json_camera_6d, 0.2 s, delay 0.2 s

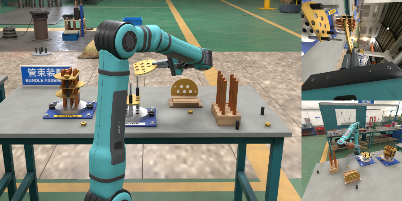R 20 -165 1827, -93 6 36, -24 -84 -48, 4. Base. Camera 680, 0 -95 -32
{"arm": {"position": [0.020, -0.165, 1.827], "rotation": [-0.272, 0.537, -0.799, -0.244, -0.841, -0.482], "gripper": 0.004}, "base": [0.000, 0.000, 0.000]}

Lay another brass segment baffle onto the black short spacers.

{"arm": {"position": [-0.024, -0.124, 1.799], "rotation": [-0.398, 0.304, -0.865, -0.013, -0.945, -0.326], "gripper": 0.000}, "base": [0.000, 0.000, 0.000]}
